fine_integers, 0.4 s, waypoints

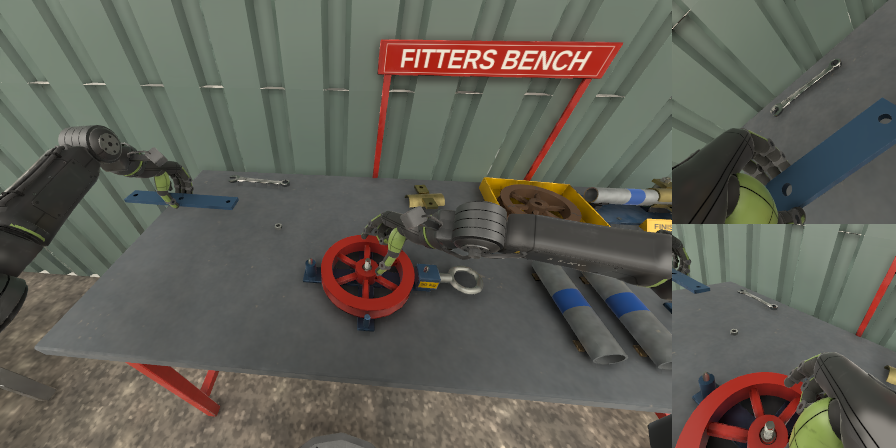R 453 -132 95, 3 47 -88, 99 11 10, 56, tips 15 -2 125, 16 93 125, 6 44 71, -10 41 61, -22 40 55. L 687 334 106, 1 -1 -100, -96 26 -1, 38, tips 16 -22 124, 21 -75 125, 4 -74 126, -12 -74 122, -28 -71 109. Base. Head -7 42. Camera 108 -9 495, 74 -9 -67, -12 -99 0
45307,-13163,9471,-18334,-21017,-5639,5584,1483,-204,12455,1562,9330,12541,629,4430,7079,-968,4092,6095,-2194,3970,5526,68718,33450,10619,-19051,24946,-185,3802,1565,-2155,12436,2085,-7467,12548,399,-7446,12589,-1218,-7402,12180,-2787,-7126,10902,0,0,0,-1226,7302

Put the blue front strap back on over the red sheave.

48611,-18884,9998,-21564,-19835,-3587,5344,1482,-44,12438,1458,9347,12549,629,4351,7363,-959,3934,6504,-2077,3815,5878,65445,27235,14058,-19170,24866,-374,2325,1722,-5547,11325,2067,-5825,12203,429,-6177,12262,-1244,-6798,12026,-2780,-7111,10901,-9,3,-3,-1218,7306
